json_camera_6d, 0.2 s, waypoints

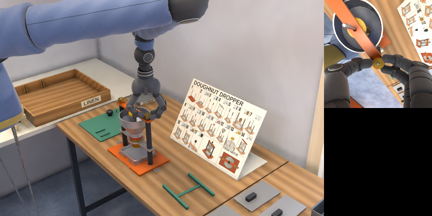R -57 36 1597, 3 88 48, 100 -3 0, 20, tips 0 -24 159, 15 19 160, -15 18 160. Base. Camera 1036, -3 -88 -48
{"arm": {"position": [-0.057, 0.036, 1.597], "rotation": [-0.014, -0.476, 0.879, 1.000, -0.029, 0.000], "gripper": 0.020, "thumb": [0.000, -0.024, 0.159], "index": [0.015, 0.019, 0.160], "middle": [-0.015, 0.018, 0.160]}, "base": [0.000, 0.000, 0.000]}

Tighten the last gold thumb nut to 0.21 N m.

{"arm": {"position": [-0.057, 0.036, 1.598], "rotation": [0.638, -0.384, 0.667, 0.769, 0.288, -0.570], "gripper": 0.003, "thumb": [0.000, -0.015, 0.155], "index": [0.015, 0.013, 0.157], "middle": [-0.015, 0.013, 0.157]}, "base": [0.000, 0.000, 0.000]}
